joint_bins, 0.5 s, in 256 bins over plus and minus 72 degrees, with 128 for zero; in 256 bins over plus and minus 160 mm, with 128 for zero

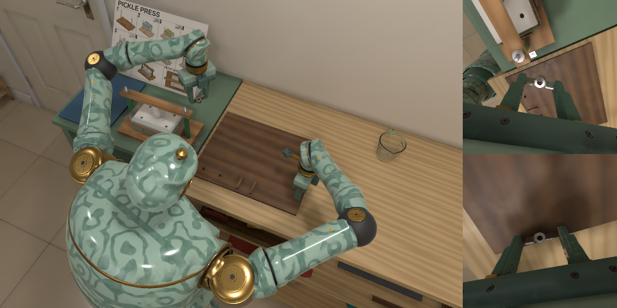R joints 111 34 -112 92 -107 88 -70, 543 -182 29, -1 0 -100, 99 16 -1, 56. L joints 126 45 -96 95 -116 126 75, 507 242 228, -1 1 -100, 93 -37 -1, 43. Torso joints 259. Base. Camera -133 -387 1123, 47 36 -81, 63 -78 2

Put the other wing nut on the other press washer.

128 128 128 128 128 128 128 37 128 128 128 128 128 128 128 77 128 128 128 128
